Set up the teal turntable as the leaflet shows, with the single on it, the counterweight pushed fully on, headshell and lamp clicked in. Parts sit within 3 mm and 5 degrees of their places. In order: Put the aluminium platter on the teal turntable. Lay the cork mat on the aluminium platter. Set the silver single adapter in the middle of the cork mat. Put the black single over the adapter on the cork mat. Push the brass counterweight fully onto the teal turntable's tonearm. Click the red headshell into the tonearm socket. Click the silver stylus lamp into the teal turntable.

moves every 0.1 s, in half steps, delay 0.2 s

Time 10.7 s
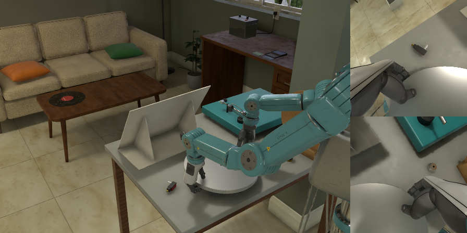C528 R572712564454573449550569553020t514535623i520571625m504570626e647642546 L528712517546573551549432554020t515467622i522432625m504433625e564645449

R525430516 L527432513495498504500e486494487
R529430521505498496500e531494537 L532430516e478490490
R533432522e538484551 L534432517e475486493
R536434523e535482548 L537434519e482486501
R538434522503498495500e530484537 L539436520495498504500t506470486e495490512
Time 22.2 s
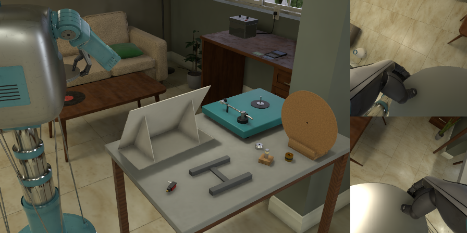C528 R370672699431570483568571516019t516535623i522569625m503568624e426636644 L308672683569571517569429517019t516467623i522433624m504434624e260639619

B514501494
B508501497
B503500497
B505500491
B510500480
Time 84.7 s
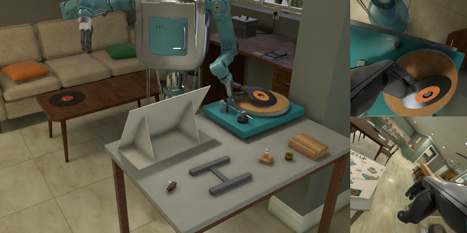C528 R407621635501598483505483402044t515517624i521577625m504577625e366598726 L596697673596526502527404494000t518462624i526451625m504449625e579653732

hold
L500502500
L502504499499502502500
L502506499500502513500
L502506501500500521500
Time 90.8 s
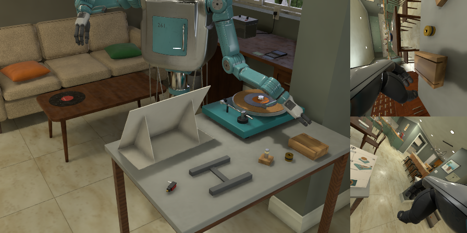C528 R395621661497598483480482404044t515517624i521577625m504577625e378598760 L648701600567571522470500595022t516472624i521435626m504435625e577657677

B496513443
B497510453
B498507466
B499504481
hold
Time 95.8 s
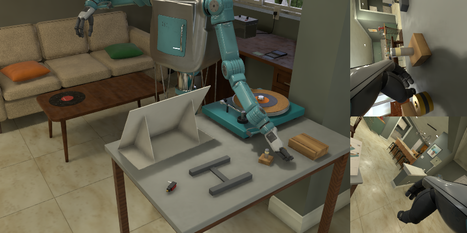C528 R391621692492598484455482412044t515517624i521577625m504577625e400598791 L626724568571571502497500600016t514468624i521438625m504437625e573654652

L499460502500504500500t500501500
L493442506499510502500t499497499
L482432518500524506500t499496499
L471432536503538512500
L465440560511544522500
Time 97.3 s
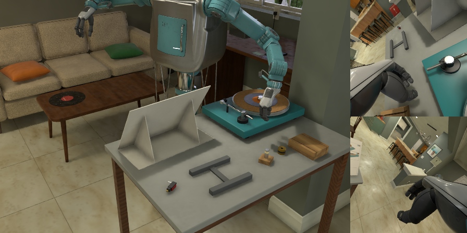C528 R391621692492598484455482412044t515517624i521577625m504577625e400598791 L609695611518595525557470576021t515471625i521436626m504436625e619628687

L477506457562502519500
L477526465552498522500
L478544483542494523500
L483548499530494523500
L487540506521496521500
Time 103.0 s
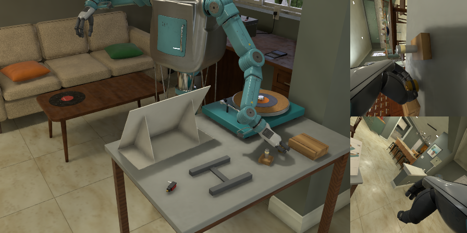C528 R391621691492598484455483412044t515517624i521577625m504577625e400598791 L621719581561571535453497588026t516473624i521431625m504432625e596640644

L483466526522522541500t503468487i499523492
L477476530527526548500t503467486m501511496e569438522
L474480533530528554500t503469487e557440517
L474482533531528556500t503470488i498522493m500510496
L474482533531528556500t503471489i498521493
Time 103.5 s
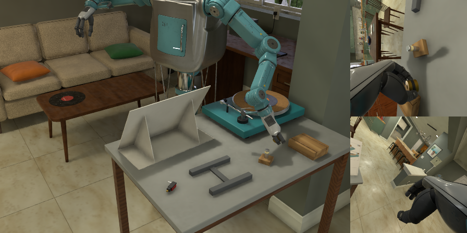C528 R391621692492598484455482412044t515517624i521577625m504577625e400598791 L616712588543581539474470592026t515472624i522431625m504432625e611630650

L473482531530528554500t503473490i499520494
L473484531530526554500m501509497
L475484530531526556500t503474491i499519494
L475486530531528556500t503475491
L473486531529528556500
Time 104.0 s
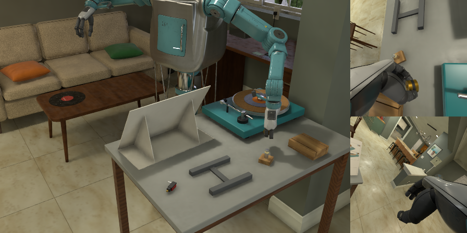C528 R391621692492598484455483412044t515517624i521577625m504577625e400598791 L608707598512581557524442578026t515472624i521431625m504432625e618620651

L472488531528526554500t503476492
L473488531528526552500
L478488523523522543500
L482492516517516530500
L489496512511510518500t503475491
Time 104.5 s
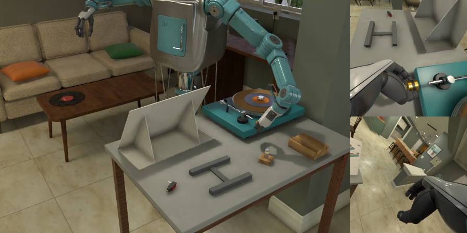C528 R391621692492598484455483412044t515517624i521577625m504577625e400598791 L601704606494567574564446555026t515473624i521431625m504432625e612625644

hold
L501498502t503473490
Li500520494
hold
L501500502500498500500
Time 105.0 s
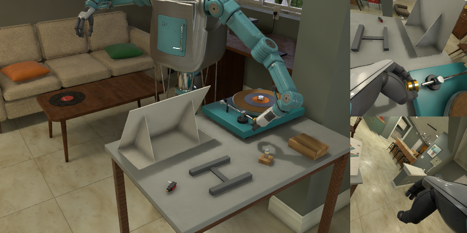C528 R391621692492598484455482412044t515517624i521577625m504577625e400598791 L599702608491561579573450547026t515472624i521431625m504432625e605628638

L498500507502496501500
L495502512502496501500
L492502517505494503500
L493502519503494503500
L490500517502496501500
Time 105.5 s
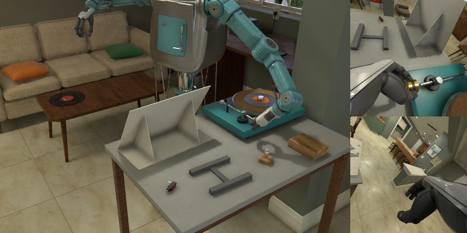C528 R391621692492598484455483412044t515517624i521577625m504577625e400598791 L598703610489560579572450548026t515472624i522431625m504432625e606628640

L489500518
L487500520
L486500523
L484498525
L483498526
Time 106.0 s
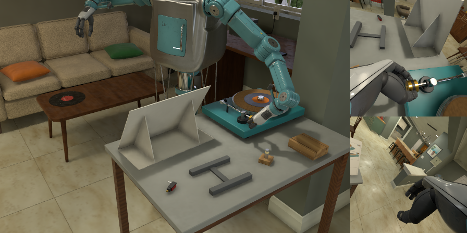C528 R391621692492598484455483412044t515517624i521577625m504577625e400598791 L595703615486559580571450549026t515472624i522431625m504432625e611629647

L484500523
L489500518
L493500510
L495500506t504474491i498519494m500510496
hold
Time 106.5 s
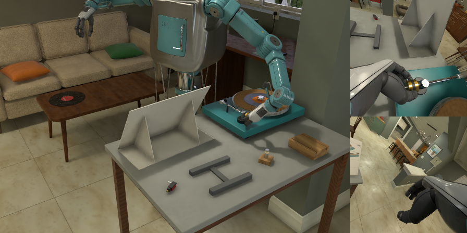C528 R391621692492598484455483412044t515517624i521577625m504577625e400598791 L591703621486559580571450549026t515472624i522431625m504432625e614629653

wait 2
L500500500t502486496i500510497m501505498
Lt501500500i501500500m501500500
Lt500501500i500499500m500499500
Lt500501500i500499500m500499500
Lt500501500i499498500m500498500
Lt500502500i500497500m500497500
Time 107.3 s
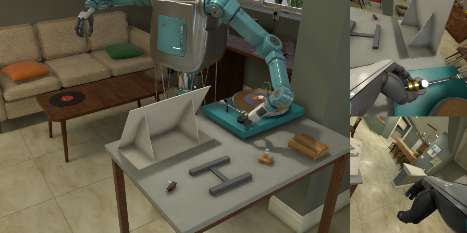C528 R391621692492598484455483412044t515517624i521577625m504577625e400598791 L591703621486559580571450549030t515475624i521429625m504430625e614629654

Lt500510500i500492500m500491500
Lm500493500
Li500496500
hold
hold
hold
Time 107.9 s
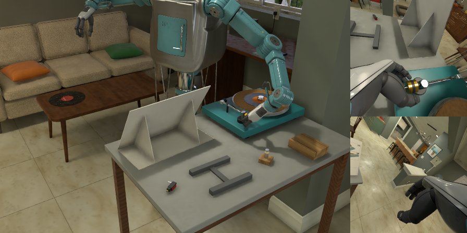C528 R391621692492598484455483412044t515517624i521577625m504577625e400598791 L591703621486559580571450549048t515484624i521421625m504422625e614629654

L501498498
L502494491
L502482479
L505468465
L496452457494500502500
L478438454486502502500
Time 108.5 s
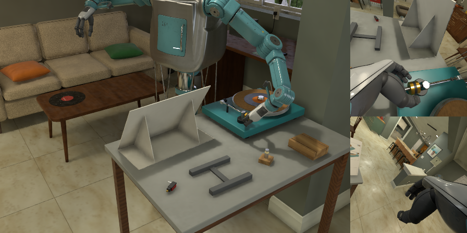C528 R391621692492598484455483412044t515517624i521577625m504577625e400598791 L592699617486559580571450549049t515485624i521421625m504422625e614627651

L454428457473504502500
L429424462461506503500
L410422470455506503500
L402422472451506504500
L400422471449508504500
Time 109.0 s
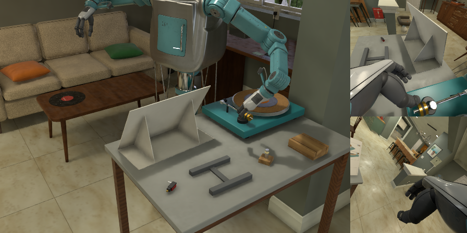C528 R391621692492598484455483412044t515517624i521577625m504577625e400598791 L580683606488575565574463557049t515485624i521421625m504422625e618622653

L398424471450508506500
L398424473450508506500
L400424473450508506500
L403428474452508506500
L407432475454506505500
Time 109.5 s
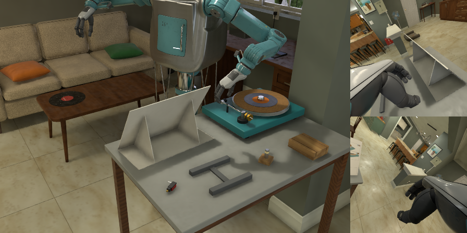C528 R391621692492598484455483412044t515517624i521577625m504577625e400598791 L551662596488597521579497561049t515485624i521421625m504422625e619623657

L421444479459506503500
L444460485471504502500
L468476491484502503500
L488490495492502502500
hold
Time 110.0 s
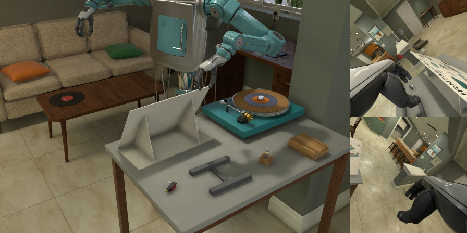C528 R391621692492598484455483412044t515517624i521577625m504577625e400598791 L533649590486599491582516555049t515485624i521421625m504422625e616623649

hold
L500500500
B501499502
B503497509
B505494518
B508491527
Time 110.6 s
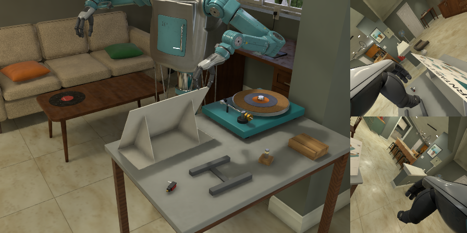C528 R391621691492598484455482412044t515517624i521577625m504577625e400598790 L533649590486598490582518555049t515485624i521421625m504422625e616623649

B510488536
B513485545
B516483552
B518481559
B520479565
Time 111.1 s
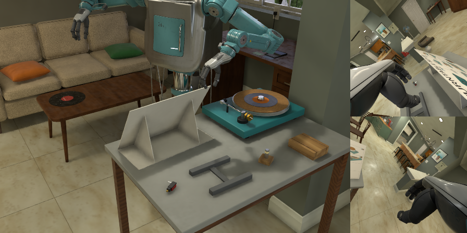C528 R388621677494598484466483408044t515517624i521577625m504577625e386598776 L541649593487598488575518564049t515485624i521421625m504422625e616623661

B521477570
B522476574
B523475577
B524475579
B525475580
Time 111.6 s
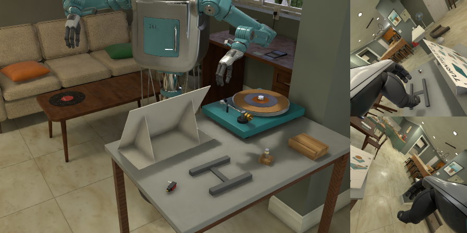C528 R389621640499598483493483402044t515517624i521577625m504577625e357598730 L559649603490598485554518582049t515485624i521421625m504422625e611623692

B525475580
B524475578
B523475576
B522477572
B520478568
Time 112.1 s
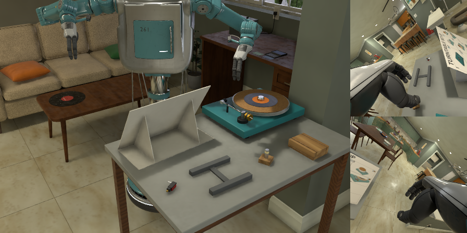C528 R401621603504599483523483404044t515517624i521577625m504577625e343598680 L575649618495598483527518595049t515485624i521421625m504422625e598623719

B519480562
B517482555
B514485548
B511487540
B509489531
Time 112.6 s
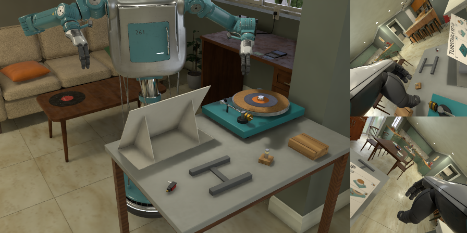C528 R418621577508599485545483412044t515517624i521577625m504577625e344598640 L583649633499598482503518598049t515485624i521421625m504422625e583623736

B507492522
B504496513
B501498506
B499497507
B497494514
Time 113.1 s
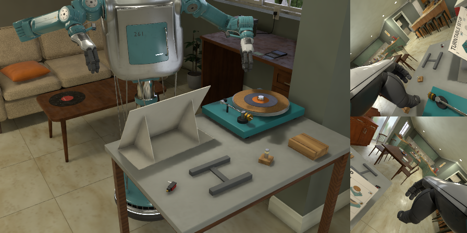C528 R426622568509598485553483417044t515517624i521577625m504577625e346598627 L586649640501598483494517598049t515485624i521421625m504422625e577623741

B496490524
B495486534
B495482543
B494478550
B493475557
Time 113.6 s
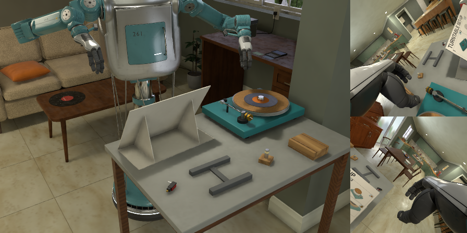C528 R432621566511598486560483422044t515517624i521577625m504577625e347598615 L585649651503598483486517597049t515485624i521421625m504422625e565623753

B492473564
B491471569
B490469573
B490468576
B491467579
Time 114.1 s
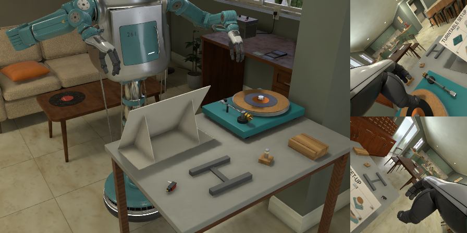C528 R446621562513598489575483436044t515517624i521577625m504577625e352598594 L578649676506598483466518592049t515485624i521421625m504422625e540623771

B491466580
B490466580
B490467579
B491468576
B491469573
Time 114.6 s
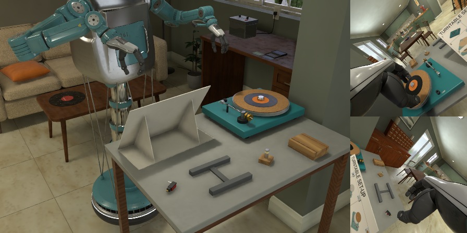C528 R468621561516599493591483461044t515517624i521577625m504577625e368598564 L559649710511598486440518578049t515485624i521421625m504422625e495623788

B491471569
B492473563
B493476556
B494479550
B494483542
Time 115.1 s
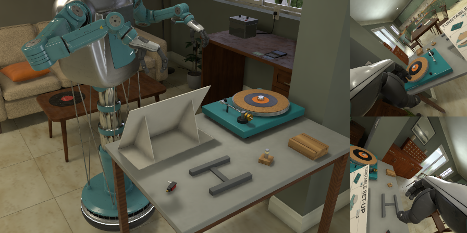C528 R487621566517598498598483487044t515517624i521577625m504577625e390598542 L534649734514598489421518559049t515485624i521421625m504422625e451623792

B495486533
B496490524
B498494515
B499498506
hold
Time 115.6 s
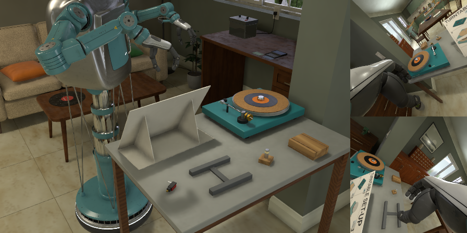C528 R496621570517598500598483502044t515517624i521577625m504577625e404598532 L518649744516598492413518546049t515485624i521421625m504422625e428623789

hold
hold
hold
hold
hold
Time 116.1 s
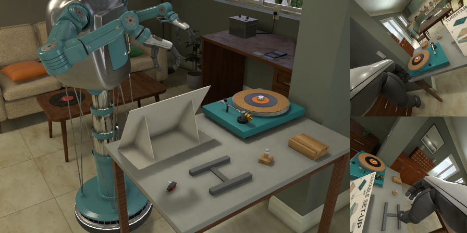C528 R497621571518598501598482503044t515517624i521577625m504577625e405598532 L517649744516598492413517546049t515485624i521421625m504422625e426623789

R500514492500502500500t500502500i500497500m500497500
R500532477501506502500t500504500i500495500m500495500
R499558461503512503500i500495500
R499580448505514503500t500504500i500496500m500496500
R499594440505516503500t500502500i500498500m500499500
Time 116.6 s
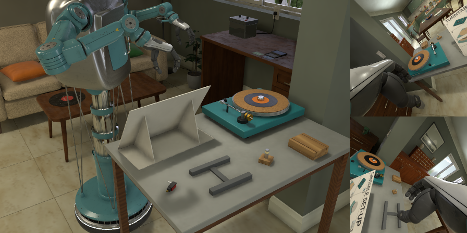C528 R497626568517599500599483500038t515520624i521573625m504573625e402597531 L517649744516598492413517546049t515485624i521421625m504422625e426623789

R498598436504518505500t500511498i500492498m500496499
R499600434504520505500t500499500i500499500m499500500
R499600434504520505500t500507499i500495499m500497499
R497600434504518505500t500497501i500504501m500501501
R499600434503518503500
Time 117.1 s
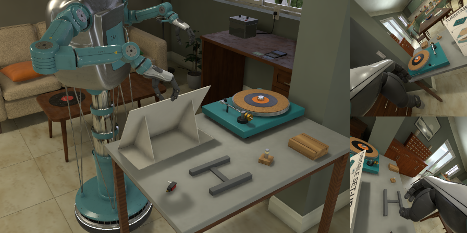C528 R497651551513599502598488483028t515526623i521567625m504570625e397599532 L517649744516598492413517546049t515485624i521421625m504422625e426623789

R499600434503518503500
R500600435504518505500
R499598434504520505500t500499500
R499600434503520503500
R499600434503518503500
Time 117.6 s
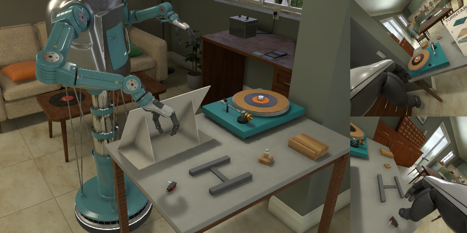C528 R496678534509600505594493467031t515524624i521570625m504570626e400611535 L517649744516598492413517546049t515485624i521421625m504422625e426623789

R500600435504518505500
R501594437502518506500
R500586442501518504500
R502566456501514502500
R502544470500508500500
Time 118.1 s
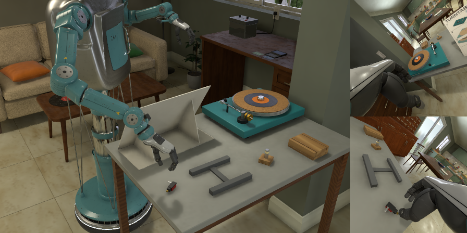C528 R495704517505600507588499452031t515524624i521570625m504570626e410625543 L517649744516598492413517546049t515485624i521421625m504422625e426623789

R504520484500504500500
hold
hold
hold
R504504507
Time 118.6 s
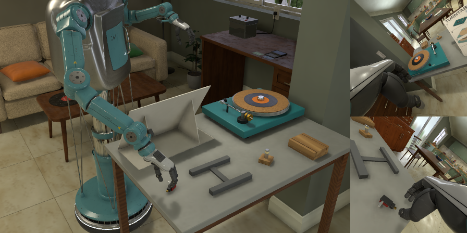C528 R495712511505600508585500447031t515524624i521570625m504570626e416628546 L517649744516598492413517546049t515485624i521421625m504422625e426623789

R508512514
R514520527
R518526534
R518532534
R516534525
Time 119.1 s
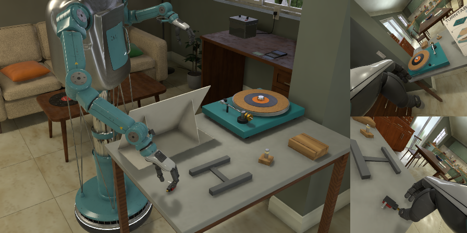C528 R497714514505600507585500447031t515524624i521570625m504570626e417630547 L517649744516598492413517546049t515485624i521421625m504422625e426623789

R510532514
R504530507
R502524501
R501516502
R500508500
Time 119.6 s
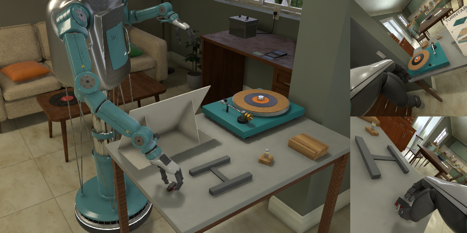C528 R500722520505600508585500447031t515524624i521570625m504570626e423634553 L517649744516598492413517546049t515485624i521421625m504422625e426623789

hold
hold
hold
Rt500504500i500495500m500494500
hold
Rt500504500i500495500m500494500
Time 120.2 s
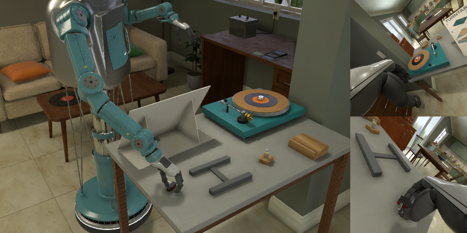C528 R500725520505600507585500447031t515524624i521570625m504570626e425635555 L517649744516598492413517546049t515485624i521421625m504422625e426623789

Rt500504500i500495500m500494500
Ri500495500m500494500
Rt500503500i500495500m500494499
Rt500504500i500494500m500494499
Rt500499500i500494500m500499500
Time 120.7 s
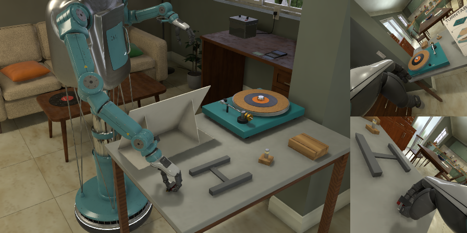C528 R500725520505600507585500447017t516530624i521562626m504561626e425635555 L517649744516598492413517546049t515485624i521421625m504422625e426623789

Rt500504499i500497499m500499499
Rt501513496i499494497m500496498
Rt502521493i499490495m500494497
Rt502521493i499488495m501493497
hold
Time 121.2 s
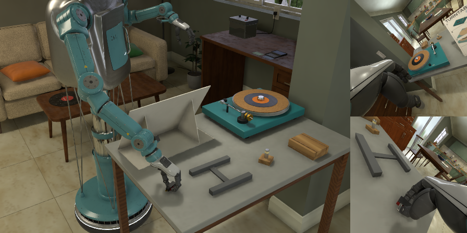C528 R500725520505600507585500447013t515530624i521558626m504558625e425635555 L517649744516598492413517546049t515485624i521421625m504422625e426623789

Ri500487495
R500496500500498500500m500492497
R500488500
R500474500
R500458500e468478470
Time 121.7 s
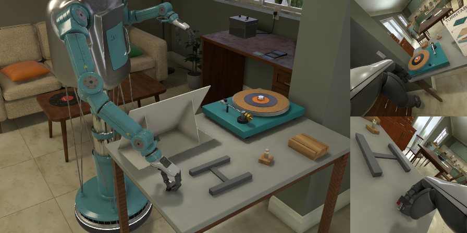C528 R501724520505600507585500447011t516531624i522558625m505558625e425635555 L517649744516598492413517546049t515485624i521421625m504422625e426623789

R500440500e462470461
R500430500
R498434501
R498450501
R501470502500500500500
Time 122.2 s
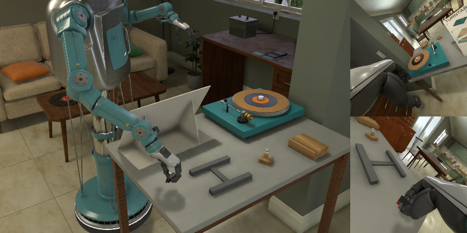C528 R501712520505600507585500448011t516531624i522558625m504558626e417629547 L517649744516598492413517546049t515485624i521421625m504422625e426623789

R500486500
R500496500
hold
hold
B502502501
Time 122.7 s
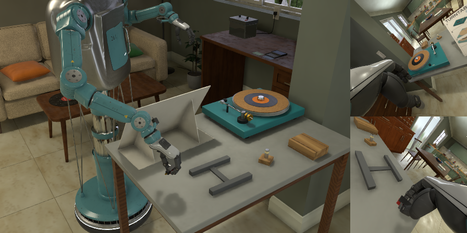C528 R500705520505600507585500447011t516531624i522558625m504558626e413626544 L517649744516598492413517546049t515485624i521421625m504422625e426623789

B508506504
B516512509
B525519515
B533525519
B539531523
